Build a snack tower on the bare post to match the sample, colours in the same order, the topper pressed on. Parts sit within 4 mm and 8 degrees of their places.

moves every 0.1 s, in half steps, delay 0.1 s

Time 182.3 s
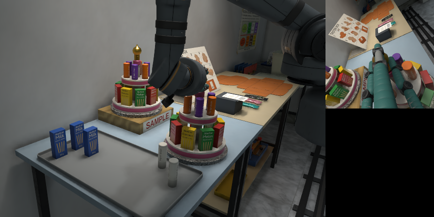C520 R535545450541523588591481463036e515470382

hold
R500500500500500500500
hold
hold
hold
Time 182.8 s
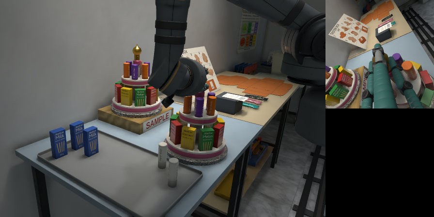C520 R535544450541523588591480463036e515470382

R500500500500500500500
hold
hold
hold
R502500500500500502525
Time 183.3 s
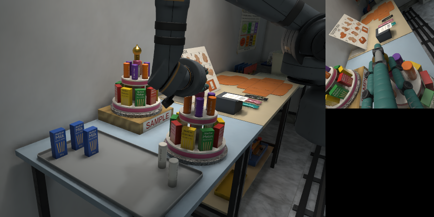C520 R535544450541522589591480463036e515470382

hold
hold
hold
hold
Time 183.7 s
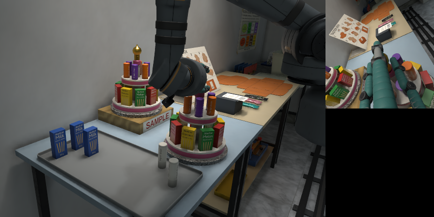C520 R535544450541522589591481463052e515470382

hold
R496498497
R491494482498502502500
R486488465
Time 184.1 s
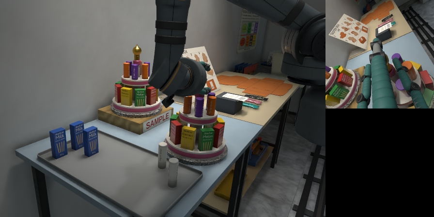C520 R535544450541523589591481463062e515470382

R476476449498500500500
R473460443
R478442452
R487432469
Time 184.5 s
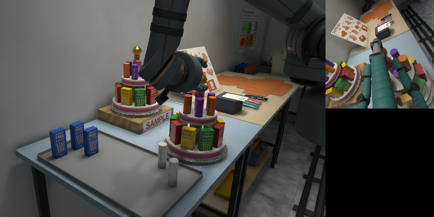C520 R530539439541524588591481463062e519465374

R493444483
R495464491
R496482497
hold
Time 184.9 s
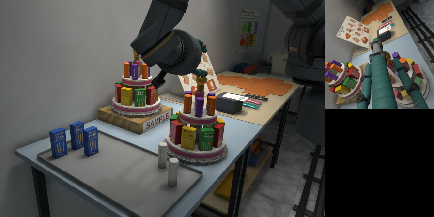C520 R528527434541525588591481463062e525457370

hold
hold
hold
hold
